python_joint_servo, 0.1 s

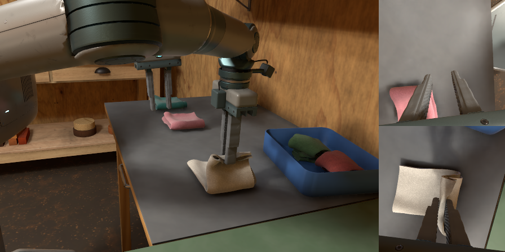R joints 107 25 -108 91 -75 80 43, 647 -116 878, 0 0 -100, 31 -95 0, 13. L joints 114 38 -104 128 102 -81 16, 473 156 913, 7 2 -100, -95 -32 -7, 38. Torso joints 567. Base. Camera 544 -786 1203, 2 94 -35, 100 -1 3
right.servo_j([1.867, 0.442, -1.879, 1.580, -1.302, 1.391, 0.754])
right.gripper.move(0.013)
left.servo_j([1.998, 0.668, -1.809, 2.241, 1.780, -1.414, 0.271])
left.gripper.move(0.038)
torso.move(0.567)
base.move(0.000, 0.000, 0.000)

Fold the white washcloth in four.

right.servo_j([1.867, 0.388, -1.889, 1.591, -1.322, 1.391, 0.817])
right.gripper.move(0.012)
